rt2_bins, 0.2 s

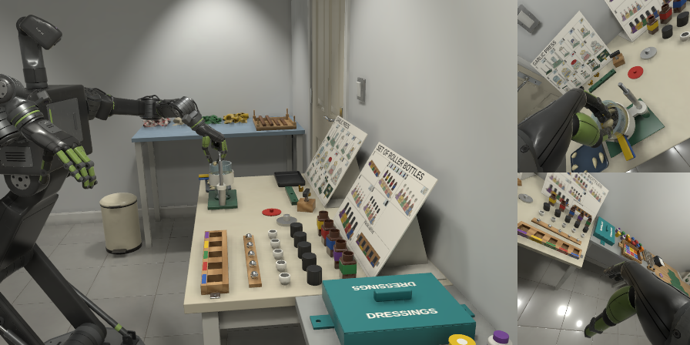R 364 -426 313, -1 0 -100, 100 0 -1, 96, tips 15 -12 123, 21 106 124, 4 106 125, -13 107 122, -28 104 102. L 482 314 167, -2 0 -100, -98 -22 2, 13, tips 15 -32 124, 24 -60 125, 6 -60 125, -10 -42 56, -22 -42 51. Base. Camera 965 -1310 597, -18 94 -28, 98 18 -3

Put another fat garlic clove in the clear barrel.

0 128 128 128 128 128 128 0 128 128 128 128 128 128 128 128 128 128 128 128 128 128 128 128 128 128 128 128 128 205 128 128 128 128 127 128 128 127 128 128 128 129 128 129 129 128 128 128
